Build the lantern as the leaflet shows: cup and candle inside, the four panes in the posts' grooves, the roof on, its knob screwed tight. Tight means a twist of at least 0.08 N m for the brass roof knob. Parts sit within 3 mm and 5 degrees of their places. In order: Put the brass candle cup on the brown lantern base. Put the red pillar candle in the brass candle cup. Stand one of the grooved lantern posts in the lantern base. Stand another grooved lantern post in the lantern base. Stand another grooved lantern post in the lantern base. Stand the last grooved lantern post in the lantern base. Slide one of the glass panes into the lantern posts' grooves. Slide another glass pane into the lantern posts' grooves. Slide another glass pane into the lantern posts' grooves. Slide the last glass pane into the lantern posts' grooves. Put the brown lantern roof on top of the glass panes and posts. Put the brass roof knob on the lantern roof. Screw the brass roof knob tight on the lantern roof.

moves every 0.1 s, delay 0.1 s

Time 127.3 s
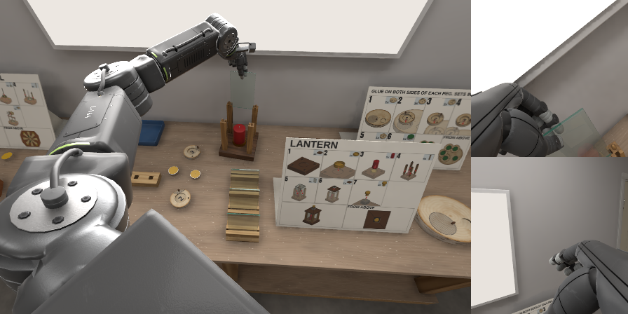C551 R617490291468562571572467561081t513490603i518589604m503589605r489590602l476588586e623530198 L508600425518598501481504402000t513469604i520457605m506457605r491464548l482465543e447563343 E539551

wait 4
L500498497
hold
hold
hold
L499512498
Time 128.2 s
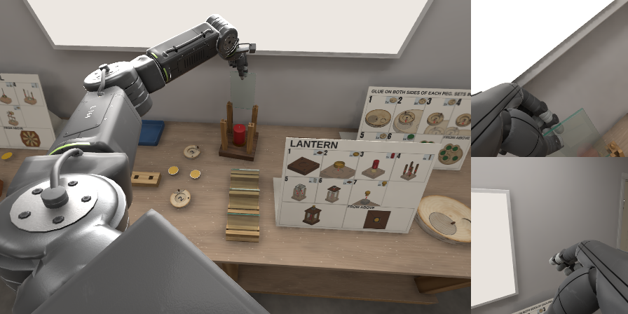C551 R617490291468562571572467561081t513490603i518589604m503589605r489590602l476588586e623530198 L508600424518598501481504402000t513469604i520457605m506457605r491464548l482465543e446563343 E539551

L499525498
L499537498
L499542498501500501500
L499544498
L500544498
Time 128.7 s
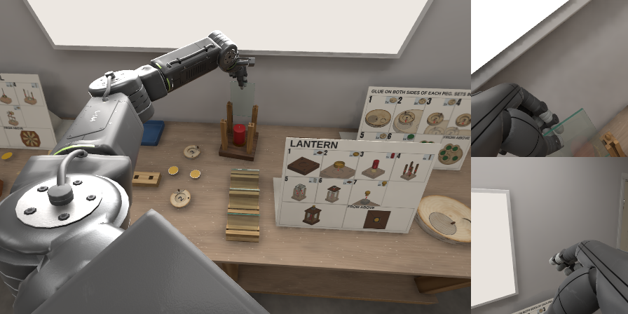C551 R617490291468562571572467561081t513490603i518589604m503589605r489590602l476588586e623530198 L508614424518598501481505402000t513469604i520457605m506457605r491464548l482465543e448569342 E539551

L499542498
L500539498501500500500
L499530498
L499521498t501492497i499502499m499505497
L499512498
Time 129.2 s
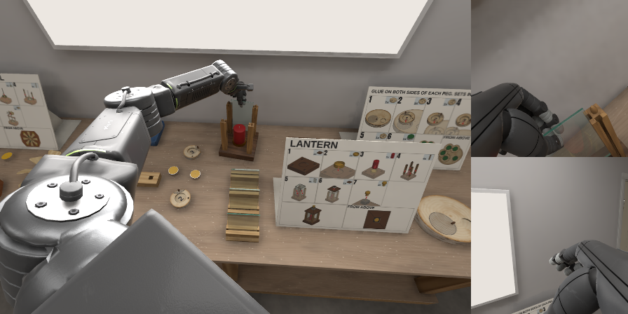C551 R617490291468562571572467561081t513490603i518589604m503589605r489590602l476588586e623530198 L508630424517598502481505402000t513469604i520457605m506457605r491464548l482465543e450575341 E539551

L499508498
L500504498
hold
hold
L499499499
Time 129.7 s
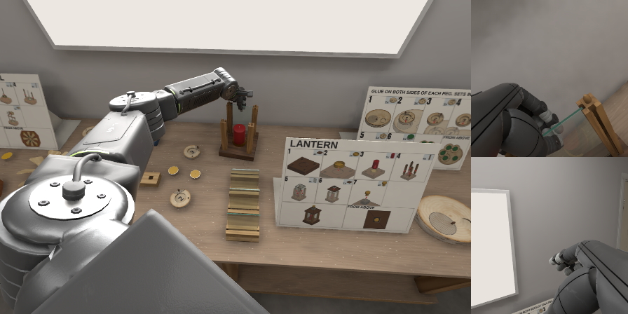C551 R617490291468562572572467561081t513490603i518589604m503589605r489590602l476588586e622530198 L508634424517598502481505402000t513469604i520456605m506457605r491464548l482465543e451577341 E539551

hold
Lt501494498m499504498
Lt500498500i500501500m500501500
Lt500501500i500499500m500499500
Lt500501500i500498500m500499500
Lt500502500i500498500m500498500
Lt500502500i500497500m500497500
Lt500506500i500493500m500493500r500500501l500500501
Lt500506500i500491500m500490500r500501504l500502502
